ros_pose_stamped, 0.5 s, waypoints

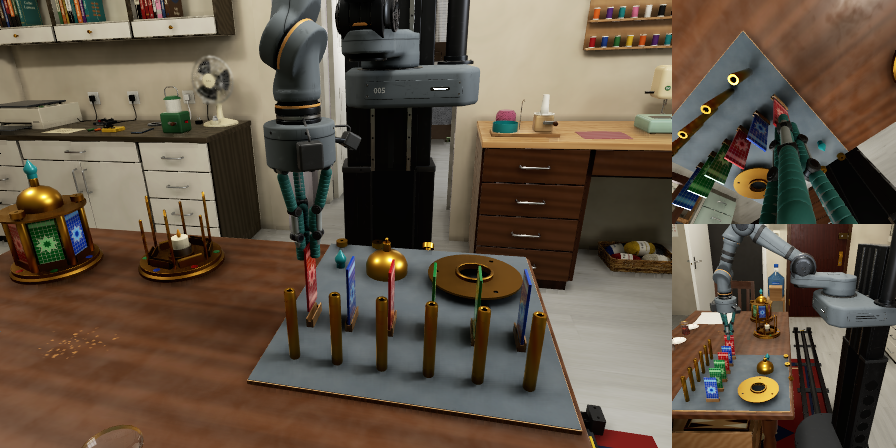R 551 -136 135, 0 0 -100, -14 -99 0, 9. Base. Camera 1176 -21 430, -92 -10 -37, -9 100 -4
pose: {position: {x: 0.5506, y: -0.1357, z: 0.1348}, orientation: {x: 0.997, y: -0.072, z: 0.000, w: 0.000}}
gripper: {position: 0.0085}
base: {forward: 0.0000, left: 0.0000, turn_left: 0.000}

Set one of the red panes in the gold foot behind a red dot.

pose: {position: {x: 0.4924, y: -0.2163, z: 0.2325}, orientation: {x: 0.989, y: -0.148, z: -0.003, w: -0.003}}
gripper: {position: 0.0002}
base: {forward: 0.0000, left: -0.0002, turn_left: 0.000}
